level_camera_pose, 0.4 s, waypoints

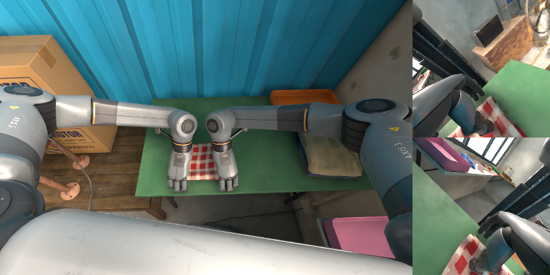R 78 621 221, 1 100 -1, 19 -1 -98, 55, tips 16 11 123, 27 82 125, 6 82 125, -16 82 121. L -101 621 217, 0 100 0, 13 0 99, 54, tips 16 -11 124, 27 -82 124, 6 -82 124, -16 -82 121. Base. Head 8 58. Camera 639, 0 85 53, 100 0 0
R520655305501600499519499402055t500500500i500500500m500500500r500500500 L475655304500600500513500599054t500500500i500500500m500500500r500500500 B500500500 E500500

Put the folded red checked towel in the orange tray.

R520656300501600498519498402050t501505500 L475656299500600499513501599051t501496500
